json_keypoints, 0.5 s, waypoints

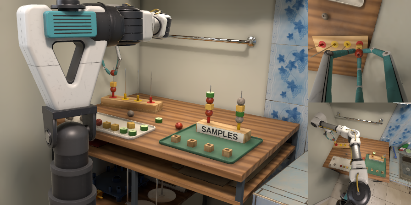R 652 -499 167, 0 0 -100, 100 1 0, 24, tips 0 -20 199, 15 8 199, -15 8 199. Base. Camera -958 381 501, 79 -56 -26, -57 -82 2
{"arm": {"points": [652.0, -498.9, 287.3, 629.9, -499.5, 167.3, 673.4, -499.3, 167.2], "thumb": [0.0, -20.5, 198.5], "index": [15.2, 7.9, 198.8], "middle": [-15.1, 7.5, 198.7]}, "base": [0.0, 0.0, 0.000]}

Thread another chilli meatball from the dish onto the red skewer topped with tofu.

{"arm": {"points": [651.8, -498.1, 255.2, 637.6, -498.6, 135.2, 666.0, -498.4, 135.3], "thumb": [0.0, -10.4, 196.2], "index": [6.1, -2.1, 194.8], "middle": [-4.9, 0.2, 194.8]}, "base": [0.1, 0.0, 0.000]}
